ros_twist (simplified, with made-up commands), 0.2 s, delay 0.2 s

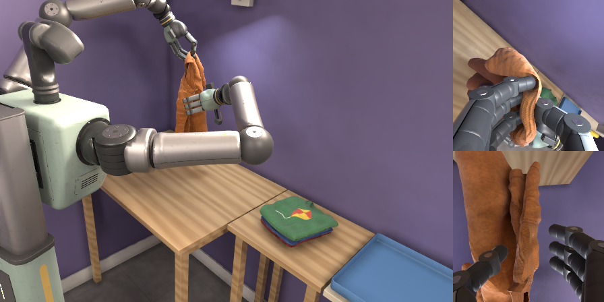R 572 -139 363, 24 86 -44, -96 26 0, 51, tips 0 -35 145, 23 33 147, 0 34 147, -23 34 146. L 656 -65 530, 38 -44 -81, 22 -81 54, 0, tips 0 4 143, 23 -2 144, 0 -13 148, -23 -2 144. Base. Camera -514 -851 788, 80 41 -43, 48 -87 6

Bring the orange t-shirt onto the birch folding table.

right_twist: {linear: {x: 0.016, y: 0.056, z: -0.028}, angular: {x: 0.00, y: 0.00, z: 0.00}}
right_gripper: {position: 0.048}
right_thumb: {thumb_x: 0.000, thumb_y: 0.000, thumb_z: 0.000}
right_index: {index_x: 0.000, index_y: 0.000, index_z: 0.000}
right_middle: {middle_x: 0.000, middle_y: 0.000, middle_z: 0.000}
right_ring: {ring_x: 0.000, ring_y: 0.000, ring_z: 0.000}
left_twist: {linear: {x: 0.000, y: 0.000, z: 0.000}, angular: {x: 0.00, y: 0.00, z: 0.00}}
left_gripper: {position: 0.000}
left_thumb: {thumb_x: 0.000, thumb_y: 0.000, thumb_z: 0.000}
left_index: {index_x: 0.000, index_y: 0.000, index_z: 0.000}
left_middle: {middle_x: 0.000, middle_y: 0.000, middle_z: 0.000}
left_ring: {ring_x: 0.000, ring_y: 0.000, ring_z: 0.000}
cmd_vel: {linear: {x: 0.000, y: 0.000}, angular: {z: 0.00}}
